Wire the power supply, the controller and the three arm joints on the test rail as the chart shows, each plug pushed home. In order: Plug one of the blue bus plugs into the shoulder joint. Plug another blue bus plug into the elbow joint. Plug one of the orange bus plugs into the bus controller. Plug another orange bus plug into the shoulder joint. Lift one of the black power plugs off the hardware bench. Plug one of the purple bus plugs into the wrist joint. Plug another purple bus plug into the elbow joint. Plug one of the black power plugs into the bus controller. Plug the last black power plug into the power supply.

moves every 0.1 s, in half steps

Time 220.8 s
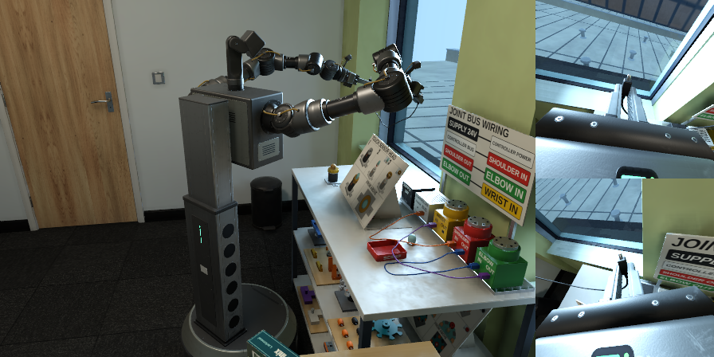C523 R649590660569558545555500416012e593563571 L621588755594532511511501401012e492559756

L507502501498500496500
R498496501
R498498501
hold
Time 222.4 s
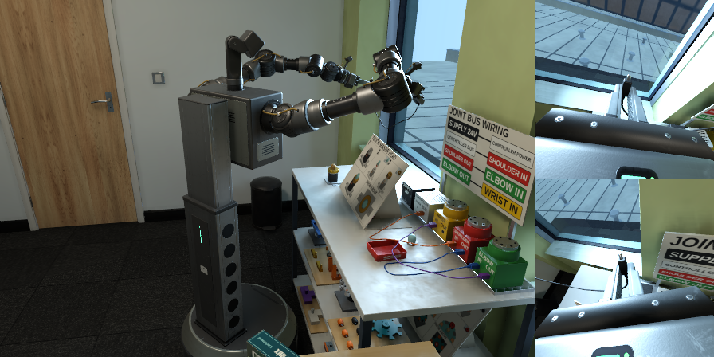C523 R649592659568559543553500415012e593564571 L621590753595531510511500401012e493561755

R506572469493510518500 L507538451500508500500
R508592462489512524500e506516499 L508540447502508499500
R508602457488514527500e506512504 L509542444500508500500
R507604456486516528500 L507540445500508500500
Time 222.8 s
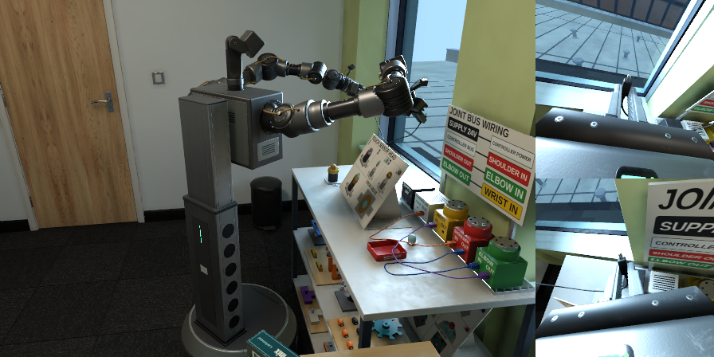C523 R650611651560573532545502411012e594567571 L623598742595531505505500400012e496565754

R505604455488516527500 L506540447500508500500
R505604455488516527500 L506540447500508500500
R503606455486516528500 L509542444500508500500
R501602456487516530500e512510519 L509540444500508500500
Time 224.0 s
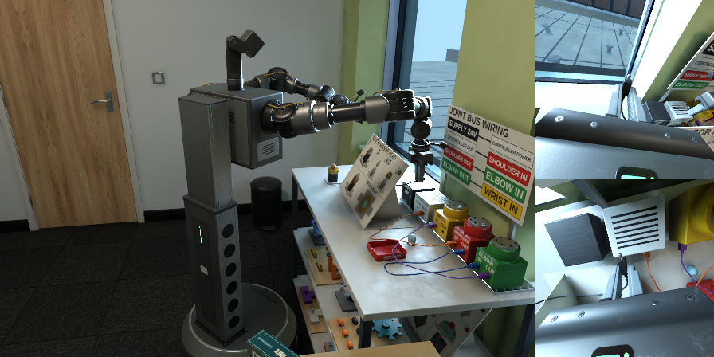C523 R645664629508600502515500401012e602578583 L628622711594531489489500401012e507580742

R468556485495508530500 L502514480
R466552491497504528500 L499504492
R467550494497500523500
R472550495498500520500
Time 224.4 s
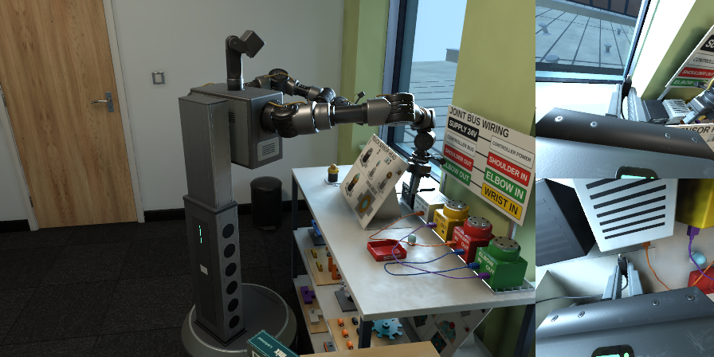C523 R638677626487599498512500401012e605582590 L629624708594531488487500401012e508582740

R483550496
R493552499e505534507 L500500500
R497550499e504540498
R497548499501500497500e502538495
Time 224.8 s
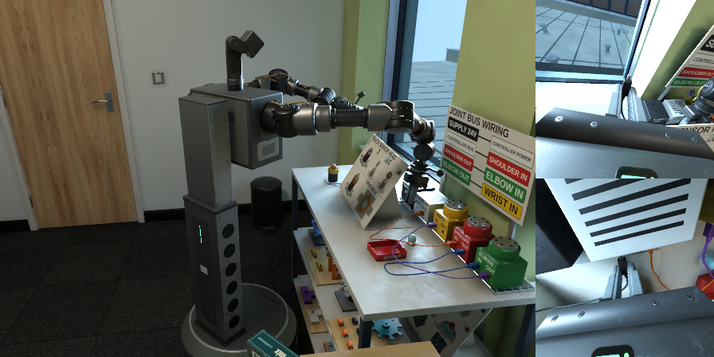C523 R636687626483599498512500401012e606589592 L629624708594531488487500401012e508582740

R500542500500500496500e502530495
R498536501499500494500e499528494
R499520503
R500506500501500497500
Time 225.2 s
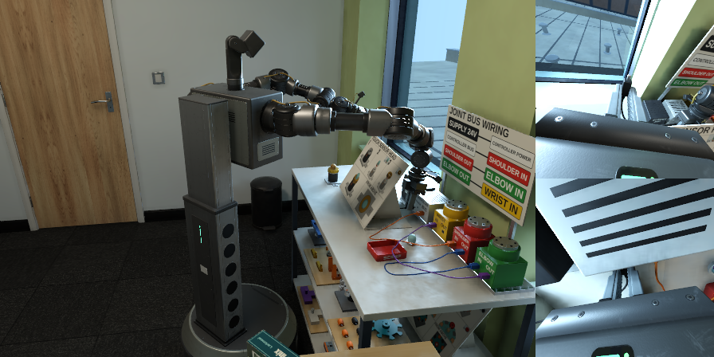C523 R636693626486599498512500401012e606594591 L629624708594531488487500401012e508581740

hold
hold
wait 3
R497498499 L498498501
hold
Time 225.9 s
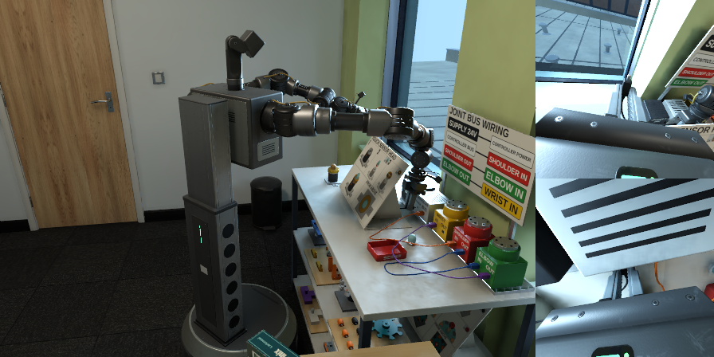C523 R636693626486599498512500401012e606595591 L629624708594531488487500401012e508582740

hold
hold
R504500500
R510500502
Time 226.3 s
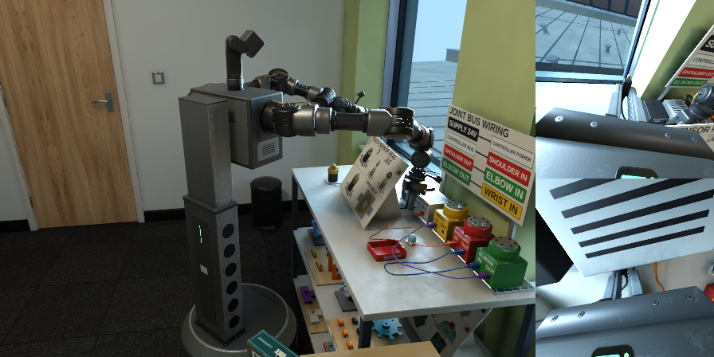C523 R637693626486599498512500401012e606595591 L629624708594531488487500401012e508581741

R512500502
R512500502
R512500502
R510498502 L498498501
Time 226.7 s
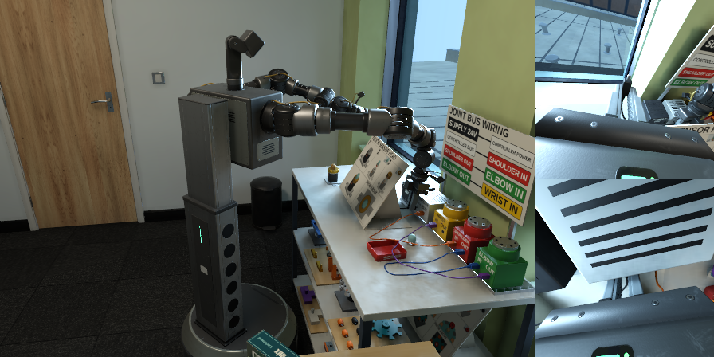C523 R639693626486599498512500401012e607595593 L628624708594531488487500401012e508581741

R513498501
R516498502
hold
hold
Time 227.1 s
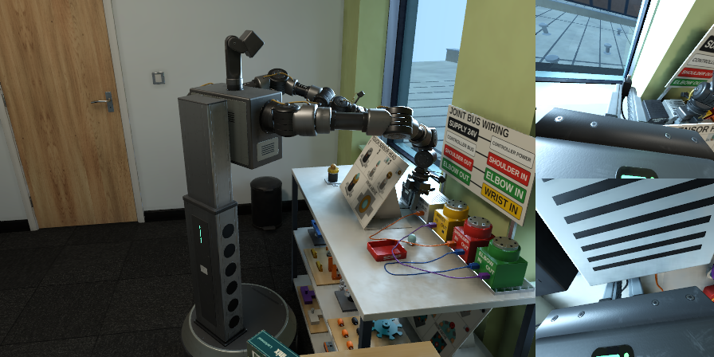C523 R640693626485599498512500401012e607595595 L628623708594531488487500401012e508581741

hold
R513498501
R518498501
R520498500
hold
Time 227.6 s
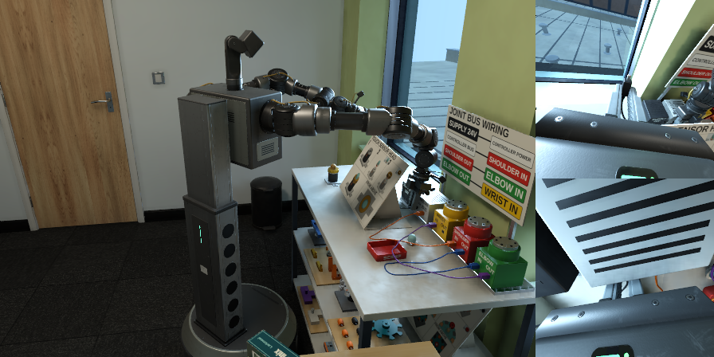C523 R641693626485599498512500401012e607595596 L628623708594531488487500401012e508581741

R512500502
R502498499
R499498498
R496498500
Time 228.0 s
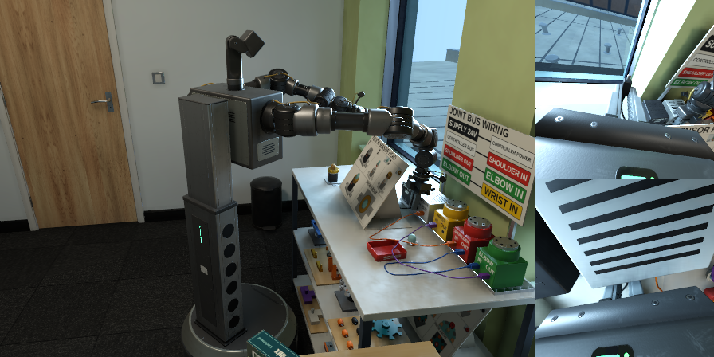C523 R641693627486599498512500401012e607595595 L629624708594531488487500401012e508581741

R496498500
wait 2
R497498499500500500517
R497496499
R497478499
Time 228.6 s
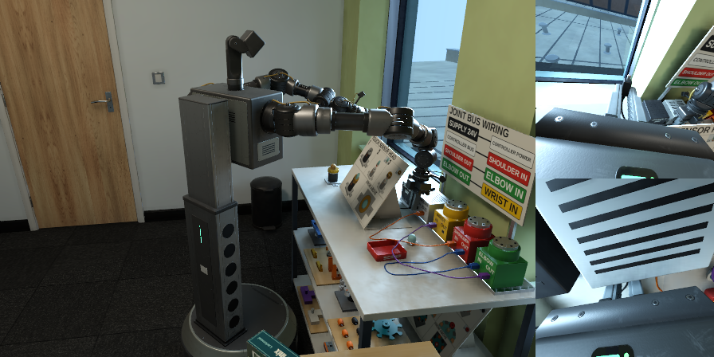C523 R641693627487599498512500401012e607595594 L629624708594531488487500401012e508581741

R497456499
R498440501501500497500
R501432502501500493500
R512426503501498482500
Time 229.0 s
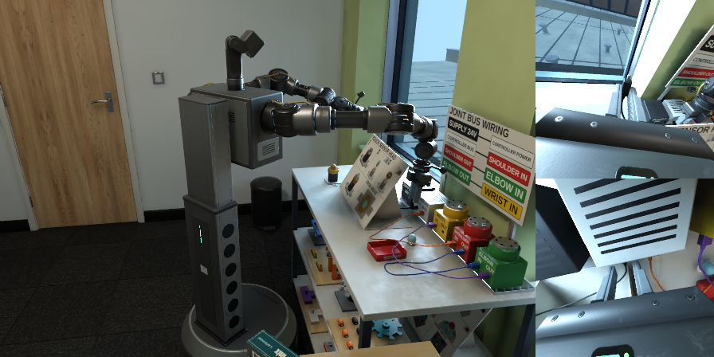C523 R641683626489599499512500401029e606590590 L628624708594531488487500401012e508581741

R522422506503496472500
R527420517506492467500
R528420525507488465500
R528422536506484467500e489474479
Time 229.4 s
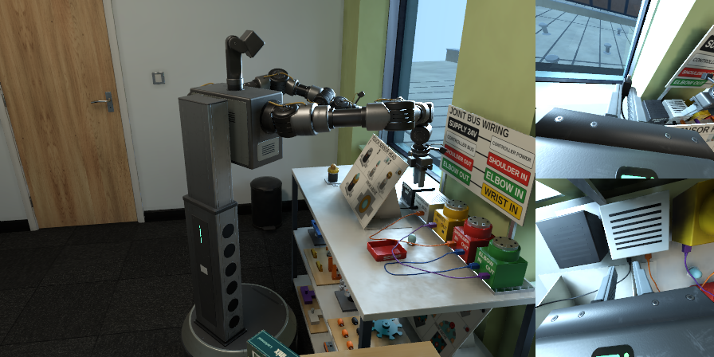C523 R646666629511599503517501401029e603585581 L628623708594531488487500401012e508581741

R529424542506482469500e491470489
R529424547508480468500
R524424546508478468500
R514422544511478469500
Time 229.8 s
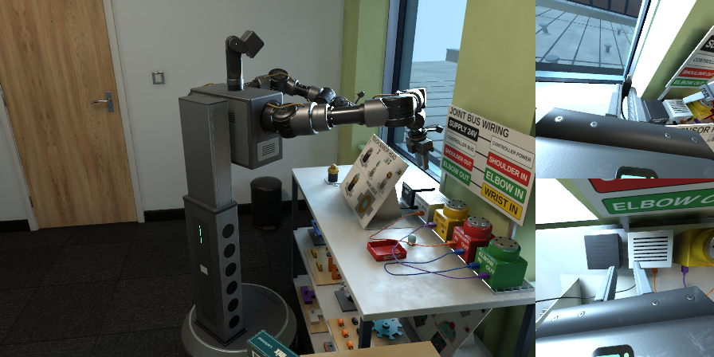C523 R651651638532594511531501405029e601580578 L628624708594531488487500401012e508581741

R503422542511480469500
R489422540513480469500
R477422538513480470500
R469424535514482472500
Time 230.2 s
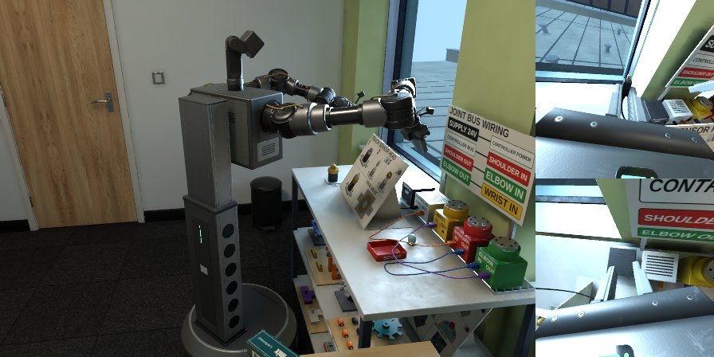C523 R650635646548584525544501410029e598579572 L628624708594531488487500401012e508581741

R466428532512482473500
R472444525510486478500
R482460519507490486500
R491478510506494493500
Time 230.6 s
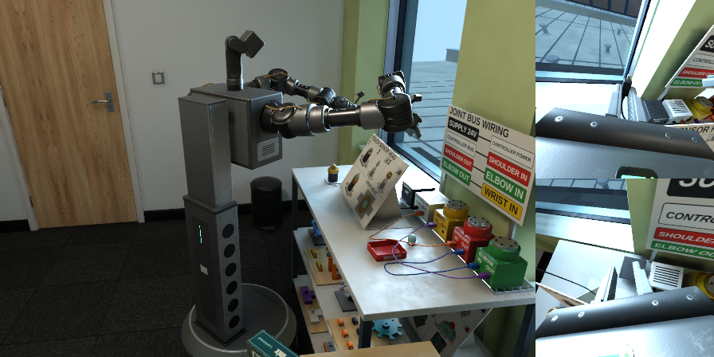C523 R644623652558573536553500415029e596579568 L628623708594531488487500401012e508581741

hold
R498500501500500500500
hold
hold
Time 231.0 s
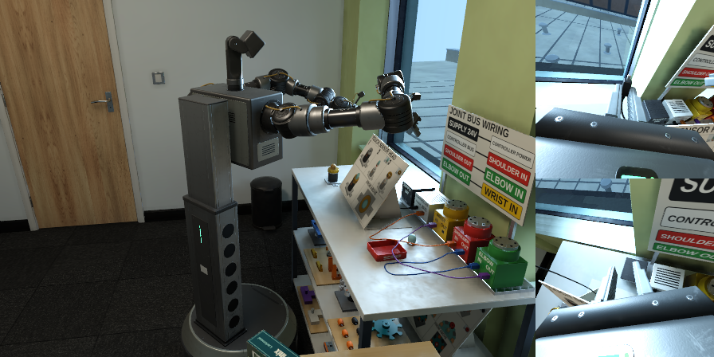C523 R644622652558573537554500416029e596580568 L628624708594531488487500401012e508581741

B500500495
B500500481
R501500497 L501500497 B500500462
R501500493 L501500493 B500500449
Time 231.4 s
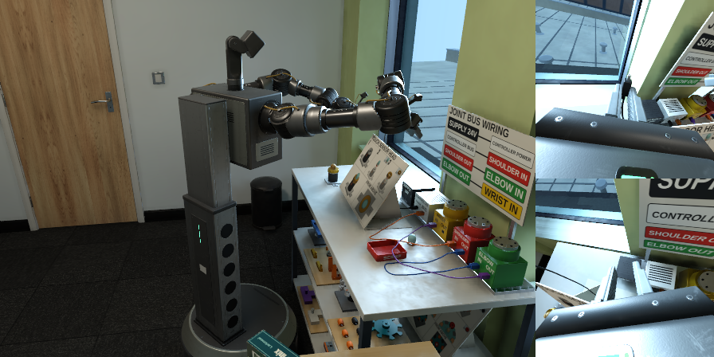C523 R644622646559573534551499414029e591580560 L631623703594531484483500401012e513581738

R501500491 B500500445
B500500450
B500500463
B500500482
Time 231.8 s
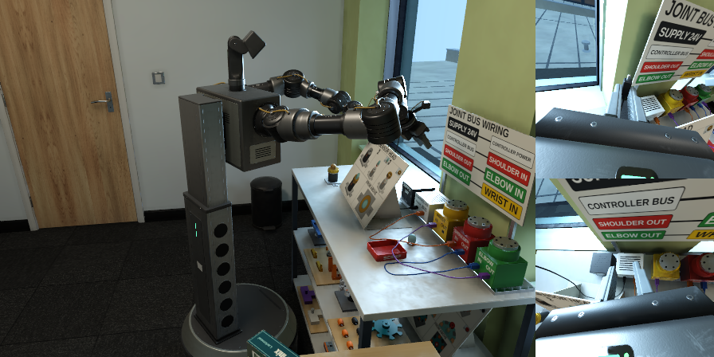C523 R642622615564573525537500407029e577580541 L637624673590531470468500405012e526582728

R499498509
L499500507
hold
hold
